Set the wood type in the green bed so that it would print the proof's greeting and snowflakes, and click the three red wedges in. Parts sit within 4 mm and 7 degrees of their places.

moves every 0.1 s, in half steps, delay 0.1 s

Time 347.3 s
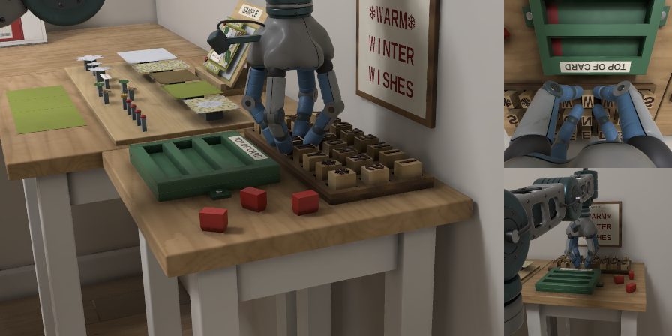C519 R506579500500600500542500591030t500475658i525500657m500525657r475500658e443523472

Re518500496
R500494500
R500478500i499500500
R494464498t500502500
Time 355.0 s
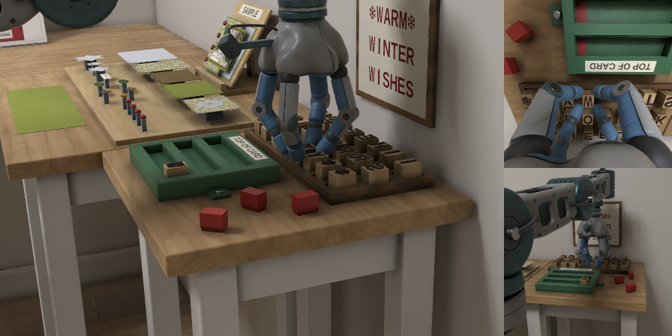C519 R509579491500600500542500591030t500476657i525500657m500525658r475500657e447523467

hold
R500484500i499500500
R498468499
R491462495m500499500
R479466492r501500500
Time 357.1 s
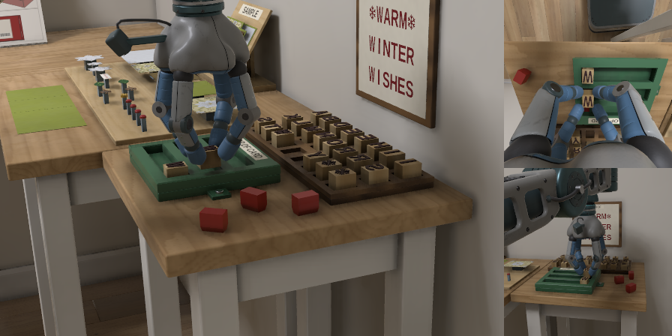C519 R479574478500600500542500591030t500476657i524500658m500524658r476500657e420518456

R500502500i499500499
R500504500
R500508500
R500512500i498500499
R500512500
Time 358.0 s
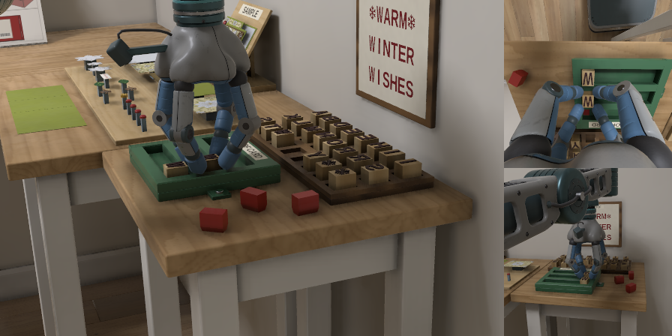C519 R479577478500600500542500591030t500476657i524500657m500524658r476500658e420521456

hold
Rt500497500i502500499m500502499r498500499
Rt500496500
Ri503500499m500503499r497500499
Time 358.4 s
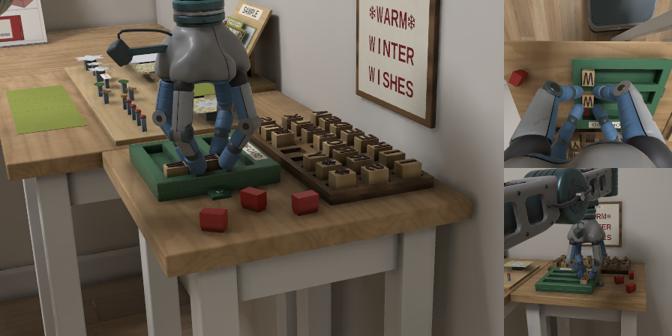C519 R479577478500600500542500591033t500474657i525500657m500525657r475500657e420521456

Rt500499500i502500500m500502500r498500500
Ri501500501
Rm500501501
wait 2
R500498500
R500486500
R500474500500502500500
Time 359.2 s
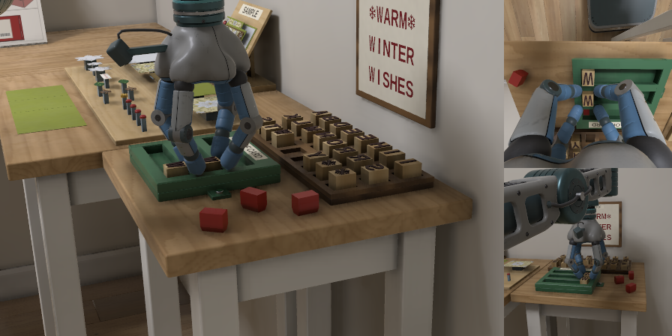C519 R479577478500600500542500591037t500472657i527500657m500528657r473500657e420520456

R508472494500514500500
R519478484500530500500
R538486467500542500500t500507497i490500496m500489496r510500496
R556490453500548500500t500503500i498500500m500497500r502500500
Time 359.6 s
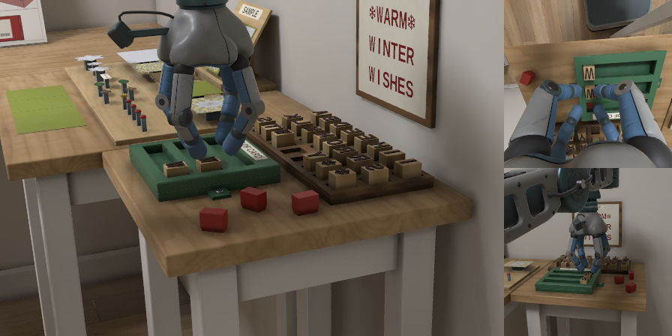C519 R482571475500600500555500584036t500473657i527500657m500528657r473500657e422515454

R569496442500552500500t500509496i486500494m500486494r514500494
R575498437500552500500t500497501i503500501m500502501r497500501
R572500438499546498500t500507497i489500495m500489495r511500495
R566500447499538498500t500496502i507500503m500506503r493500503
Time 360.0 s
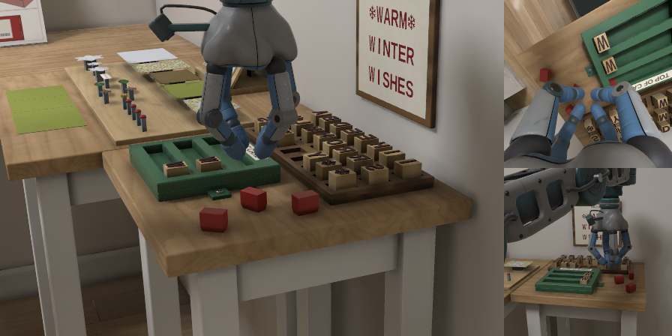C519 R497570463499600501582501557023t500478655i519500655m500519655r481500654e433514450

R548500459499526498500r495500503
R532502471499514498500t500495503i508500504
R519502484499506498500
R510504492m500502501
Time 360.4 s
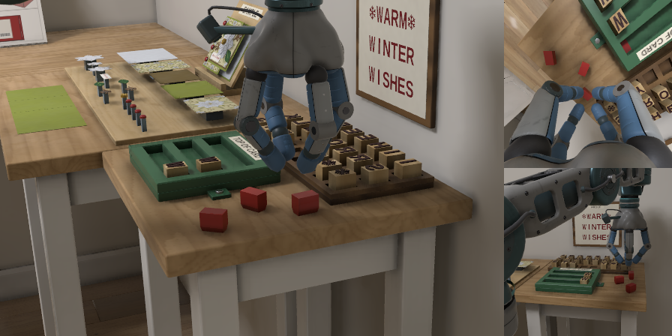C519 R506571455500600500591500542029t500475657i524500657m500523657r476500657e438514448

hold
R502500499
hold
R500500500
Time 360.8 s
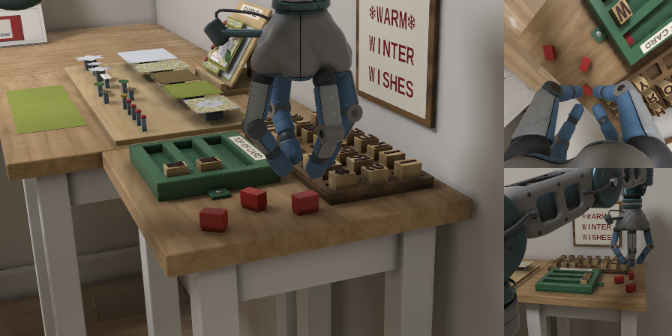C519 R507571454500600500591500542031t500475658i525500658m500525658r476500657e439515448

hold
hold
hold
R500510500500494500500
R501518498500490500500
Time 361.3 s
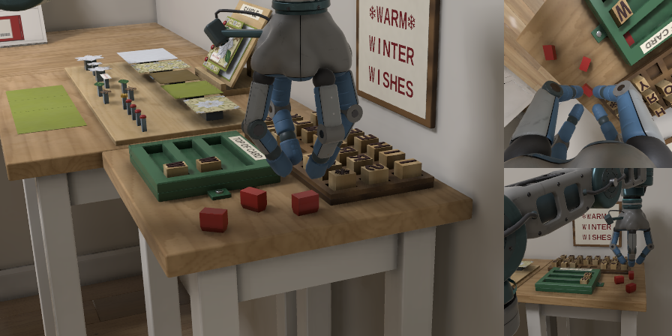C519 R507572454500600500590500544031t500475658i525500658m500525658r476500657e439516448

R501520498500488500500
R501516498500490500500
R501518498500494500500
R500520500
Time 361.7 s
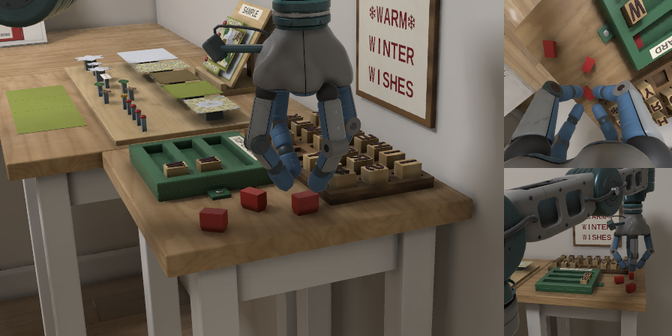C519 R507576453500600500587500550031t500475658i525500658m500525658r476500657e440520447

R500520500
R500518500
R500516500
R500512500
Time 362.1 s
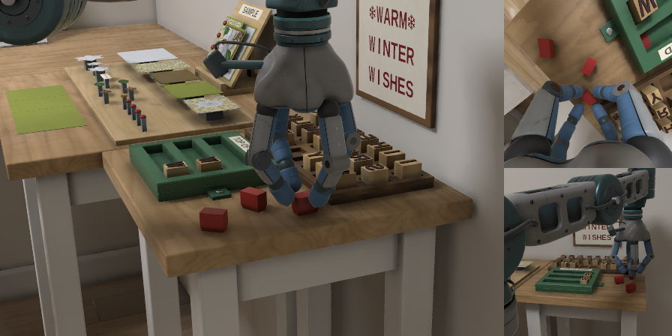C519 R507580453500600500587500550031t500475658i525500658m500525658r476500657e440524447

hold
hold
hold
Rt500506500i495500500m500495500r505500500
hold
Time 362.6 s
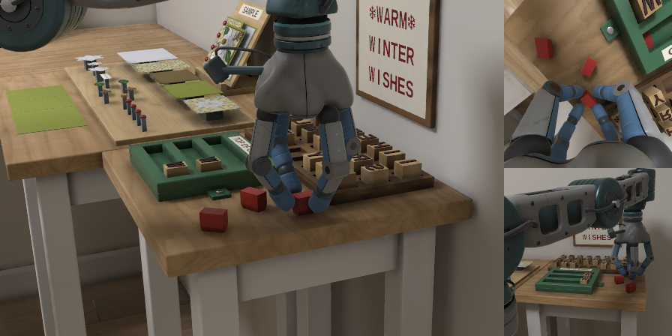C519 R507581453500600500587500550029t500476658i524500658m500524658r476500657e440525447

Rt500506500i495500500m500495500r505500500
Rt500501500i495500500m500499500r505500500
Ri495500500r505500500
Rt500500499i495500500r505500500
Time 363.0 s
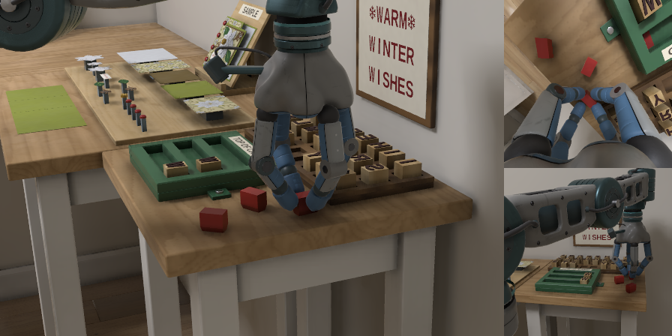C519 R507581453500600500587500550024t500479658i518500658m500522658r482500657e440525447

Ri494500500r505500500
Ri500500499r505500500
Rt500504499i495500498m500494498r503500498
Rt500507497i491500495m500490495r508500495
Rt500505498i493500497m500493497r504500497
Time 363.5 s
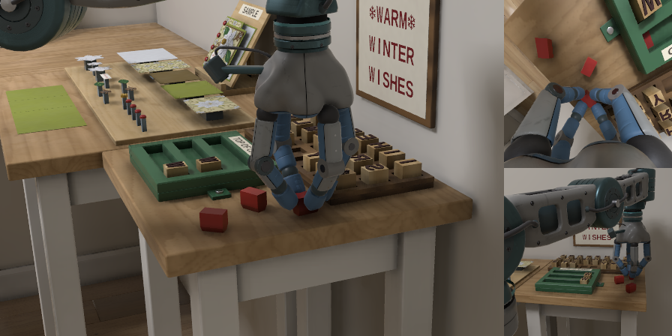C519 R507581453500600500587500550023t500480658i517500658m500522658r485500658e440525447

Rr505500497
hold
hold
R500494500
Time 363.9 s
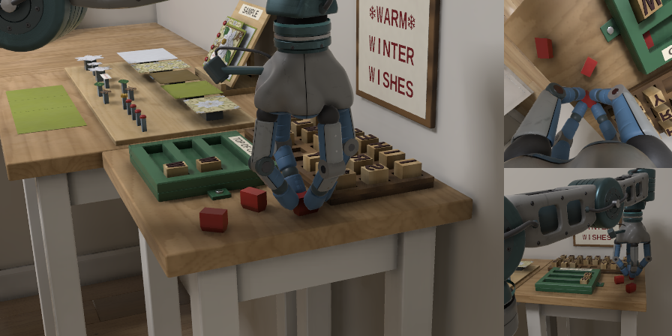C519 R507581453500600500587500550022t500480657i516500658m500521658r485500657e440525447

R498488499500502500500
R490490489500512500500
R482498481500522500500
R485504486500518500500
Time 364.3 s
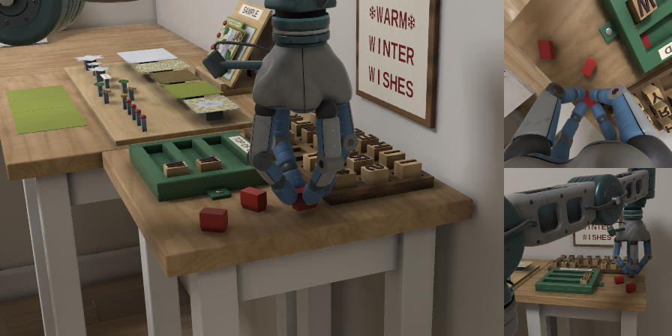C519 R506579452500600500590500544022t500480657i516500658m500521658r485500657e437524446

R495508497
R502508501
R501504498
hold
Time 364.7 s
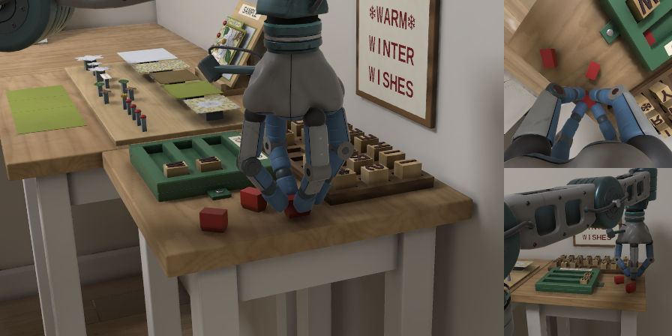C519 R505581451500600500592500540022t500480657i516500658m500521658r485500657e437525445

hold
hold
Rt500502500i497500499m500497499r502500499
Rt500499500i501500500m500499500r501500500
Rt500498500i502500500m500502500r498500500
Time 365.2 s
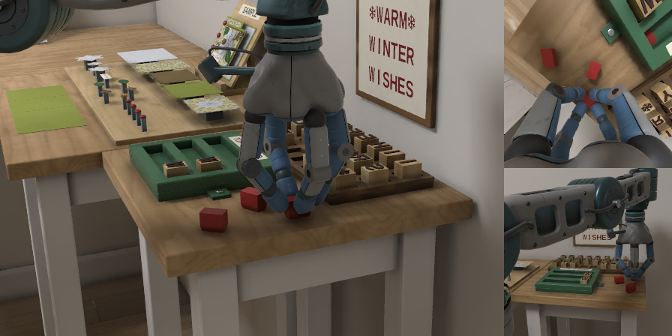C519 R505581451500600500592500540023t500480658i517500658m500521658r485500657e437525445

Rt500496500i504500500m500504500r496500500
Rt500492499i511500499m500509499r488500499
Rt500494500m500507500r489500500
Ri507500500m500503500
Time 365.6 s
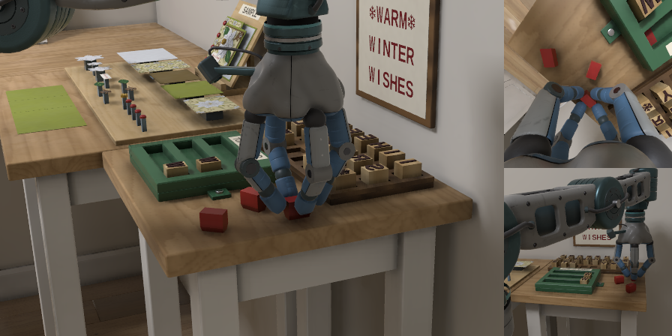C519 R505581451500600500592500540034t500474657i523500658m500527658r478500657e437525445

hold
hold
Rt500501500m500499500
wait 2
R500490500
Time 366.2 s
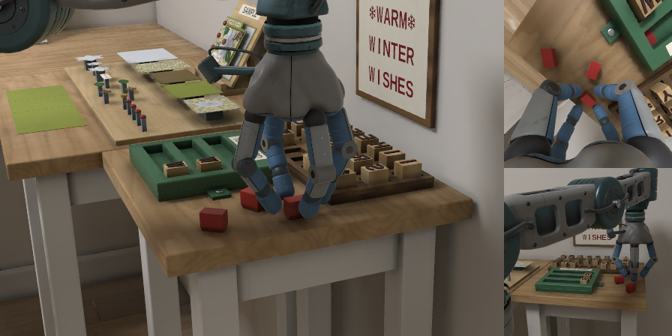C519 R505581451500600500592500540036t500473658i528500658m500528658r473500657e437525445

R500472500
R500460506501494498500
R500460516499482496500
R503470536496470491500t500505500i494500500m500494500r505500500
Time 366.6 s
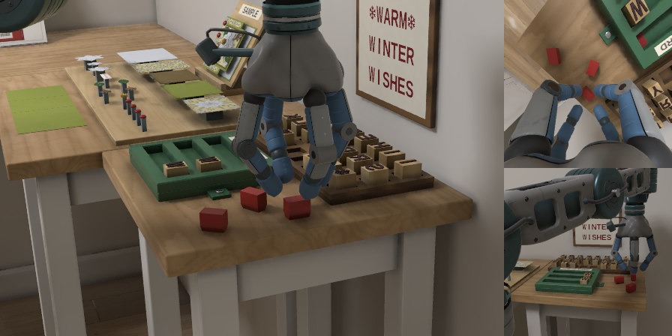C519 R505574452502600500589498545036t500473658i528500658m500528658r472500657e436519446

R505482557497464489500
R507492576499460489500t500506500i494500500m500494500r505500500
R509498589499458487500t500505500i494500500m500494500r505500500
R510500594500458485500t500501499i498500499m500498499r501500499
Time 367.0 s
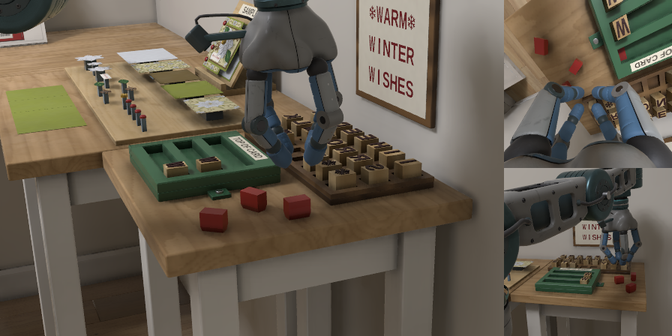C519 R506571468511599500572492569023t500479658i522500658m500521658r478500657e436523453

R508500593501458488500t500508496i487500494m500487494r512500495
R506500578503466490500t500501500i498500500m500498500r503500500
R505500551502480494500t500507497i489500495m500489495r510500496
R506500533503488497500t500512494i481500489m500481489r518500490e483508518
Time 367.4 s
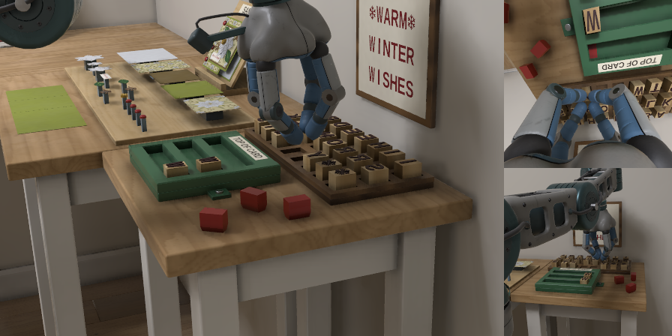C519 R508571484518598504552487584012t500483656i515500656m500515656r484500656e437527460

R506500524503490497500t500498501i504500502m500504502r497500502e459504522
R499500520501490496500i508500504e459502528
R499500520499490496500e477504525
R502500525499492496500
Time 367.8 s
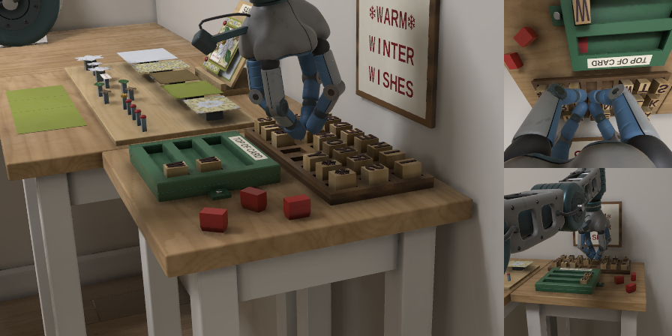C519 R509571489520598507545485588016t500482657i517500657m500517657r483500657e430527465

R504502530501492496500
R503504528501494498500
R502506517e499506512
R500506506e495504509
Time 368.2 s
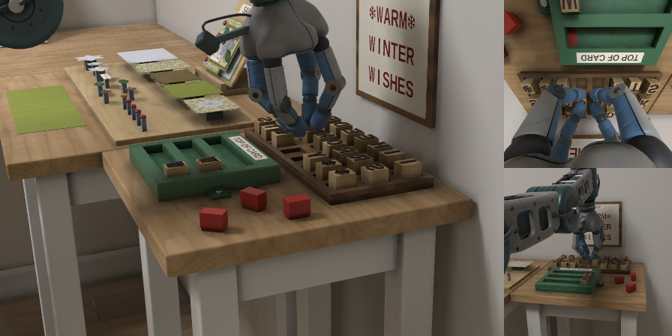C519 R509572495521597508541484590018t500481657i518500657m500518657r482500657e430528467

R499502502e495500505
Re497500503
hold
hold
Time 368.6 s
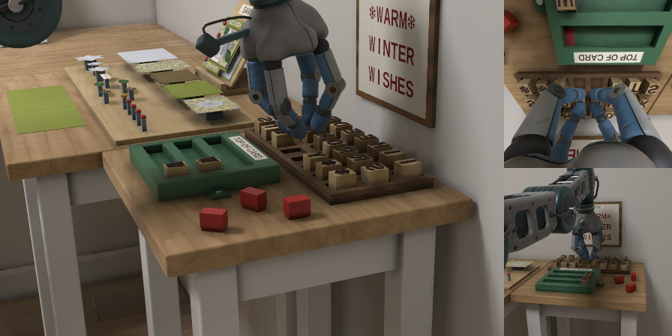C519 R509572495521597508541484590018t500481657i518500657m500518657r482500657e430528468

hold
R500514500
R502528501
R500532500
R499526502
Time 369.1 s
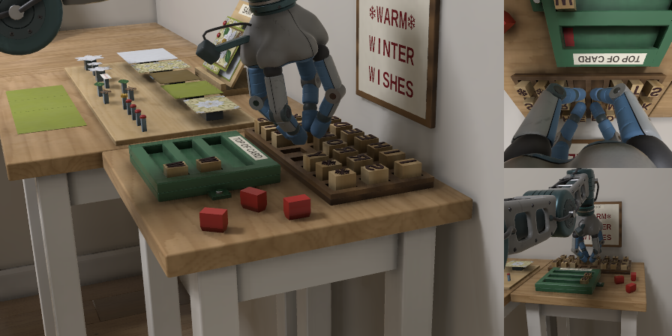C519 R510576495521597508541484590018t500481657i518500657m500518657r482500657e429531468

R498520501
R500514500
R497506497
R491502495
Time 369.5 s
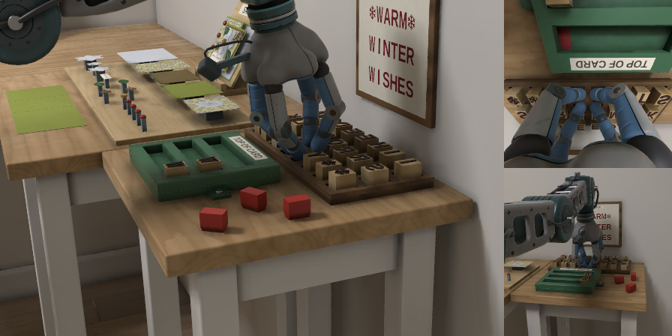C519 R509580495521597508541484590018t500481657i518500657m500518657r482500657e428533469

R485500494
R481500493
R481500495
R486500496t500499501
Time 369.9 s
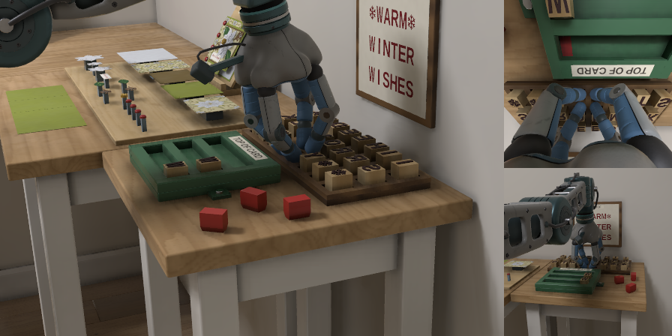C519 R506580494521597508541484590017t500482657i518500657m500518657r482500657e425533468

hold
hold
Re484436504
Re484438504
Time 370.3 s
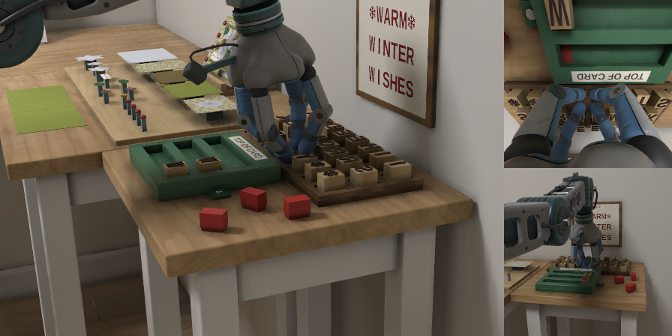C519 R505580494521597508541484590018t500482658i518500657m500518657r482500657e424533468

hold
hold
R500490500
R502480501t500494500i506500500m500506500r494500500
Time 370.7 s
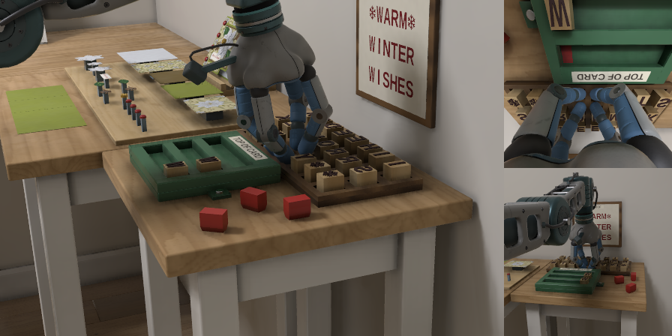C519 R505580494521597508541484590018t500481658i518500657m500518657r482500657e424532468

R502472501
R504470499
R515474490499498504500
R530482479495498509500
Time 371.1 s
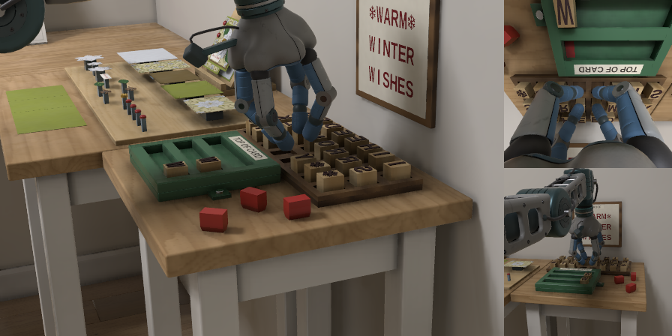C519 R506574493520598507541485590029t500476658i524500657m500524657r476500657e427527467

R549488465494500513500
R561490456494500515500
R565490449496500514500
R567492450494500513500
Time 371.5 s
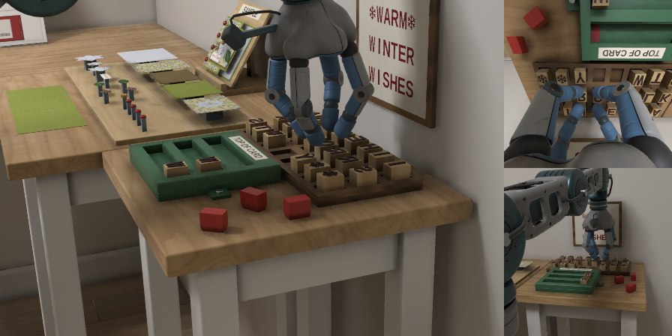C519 R518572484509599504541493591030t500476658i524500657m500524657r476500657e443516466

R562492454495500511500
R553496462496500507500
R547496463497502505500
R542498468497502505500
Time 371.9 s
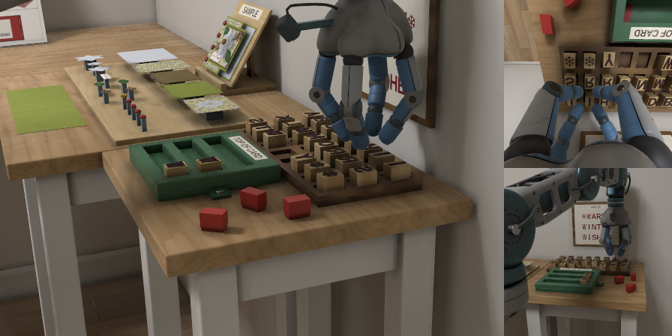C519 R529571475502600502542498591030t500476658i524500657m500524657r476500657e457512470

R535500476497500503500
R525500484
R514500487e520538532
R511502489e515544523
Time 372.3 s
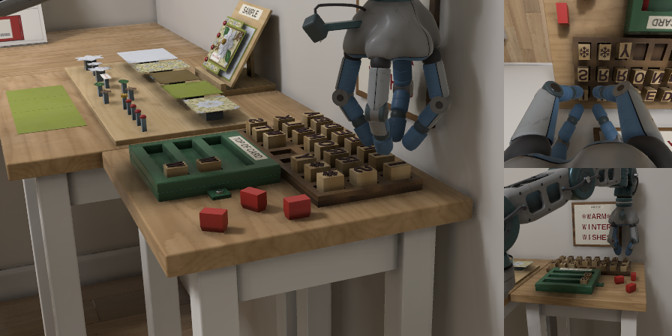C519 R534571471500600500542499591030t500476658i524500657m500524657r476500657e463513478

Re514546510
R502498499500500500500
R501502498
hold
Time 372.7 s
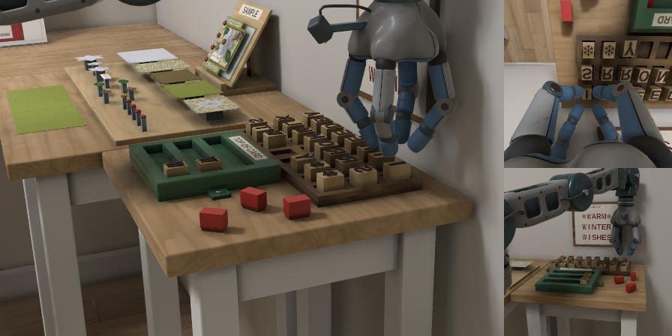C519 R535572471500600500542500591030t500476658i524500657m500524657r476500657e464519480

hold
hold
hold
R505512497501502496500e492466490
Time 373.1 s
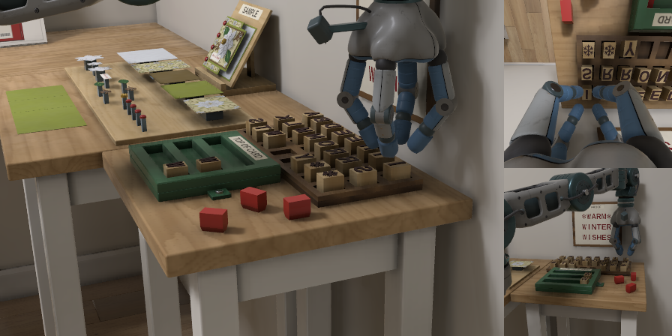C519 R535572471500600500542500591030t500476658i524500657m500524657r476500657e464519480

R505526495502502494500e485446486
R501528496e489464493
R499524502
R502518501
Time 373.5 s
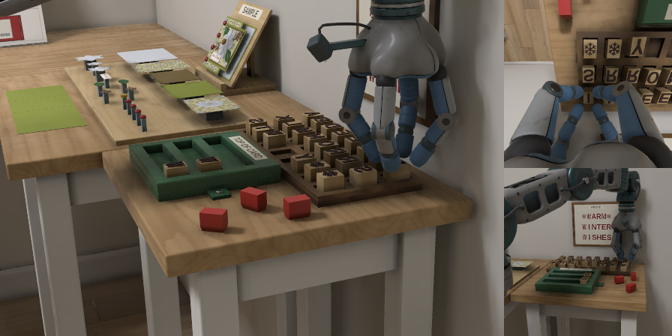C519 R536577471502600501542498591030t500476658i524500657m500524657r476500657e462512478

R501512498
R500508500
R500504500
hold
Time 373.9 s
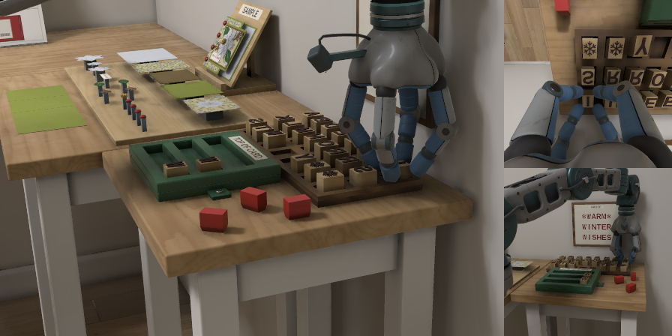C519 R536579471502600501542498591030t500475658i525500658m500525658r475500658e462512478

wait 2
Rr501500500
R500494500t500501500i499500500m500499500
R500478500
R496466501t500501499
R487464503t500501499
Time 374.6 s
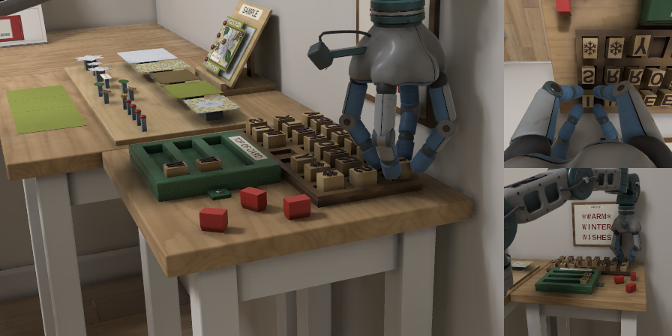C519 R536576471503600501543498590030t500475658i525500658m500525658r475500658e462511478

R472468505i498500499
R452480510m500499499
R432490513
R415494517e430406500
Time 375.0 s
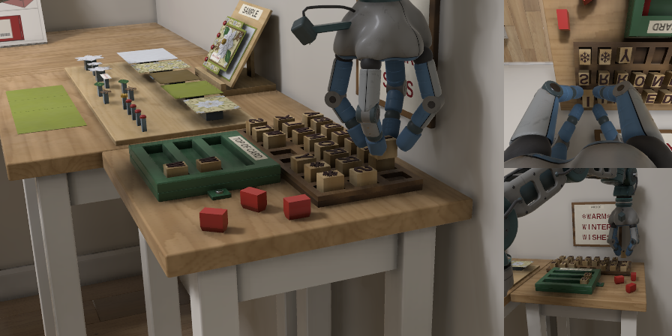C519 R528571472503600501542498591030t500476657i524500658m500525658r475500658e453493479

R400498517m500498499
R394500517r502500499
R393502519
R393502519
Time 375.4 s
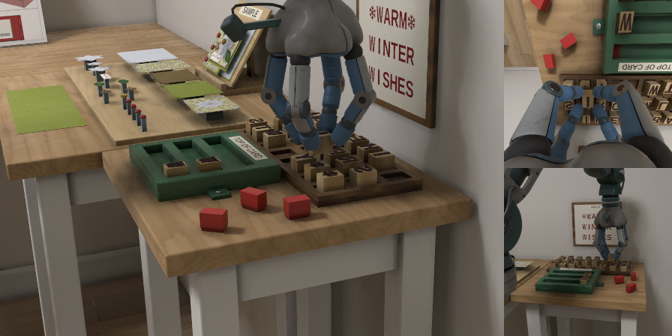C519 R507570476504600500542498591030t500476657i524500657m500524657r475500658e436476480

R394502517501500502500t500501500
R395500520
R397500520e418472497
R404504518m500498500
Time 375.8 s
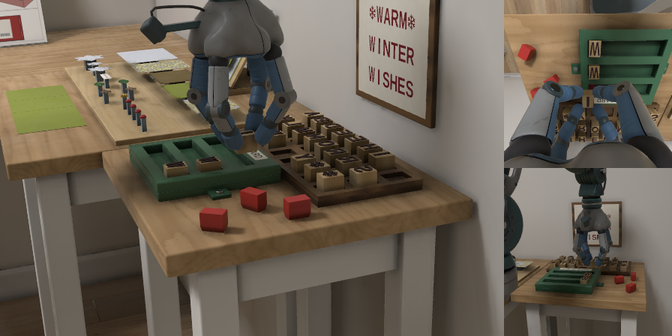C519 R485570480504600501543497590030t500476658i524500657m500524657r476500657e417468480

R416508513
R439510513
R458512510
R476514504
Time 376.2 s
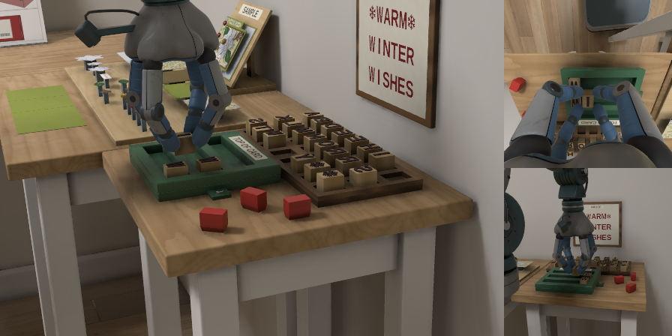C519 R469572482504600501542498590030t500476658i524500657m500524658r476500657e406466480

R489512501
R496508501
R498504501
hold
